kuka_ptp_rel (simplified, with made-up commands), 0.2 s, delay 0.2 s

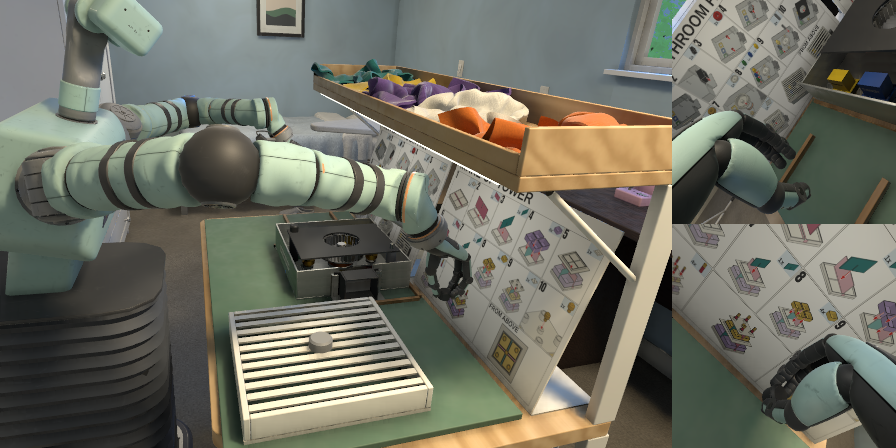R joints 110 73 -106 78 103 -47 46, 681 -348 123, -1 0 -100, 100 0 -1, 11, tips 13 28 104, 18 52 105, 3 52 105. L joints 73 78 -48 116 91 -81 67, 554 230 146, 0 0 -100, -97 26 0, 26, tips 12 -20 104, 18 -58 105, 4 -58 105. Torso joints 157. Base. Camera 296 -978 521, 27 89 -37, 96 -27 4

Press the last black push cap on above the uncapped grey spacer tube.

R: PTP_REL {A1 1.72, A2 -5.42, A3 0.09, A4 1.22, A5 -2.84, A6 -2.68, A7 9.34}
R: GRIP(0.0)
L: PTP_REL {A1 0.03, A2 -0.02, A3 0.00, A4 -0.05, A5 0.03, A6 -0.01, A7 -0.03}
L: GRIP(25.9)
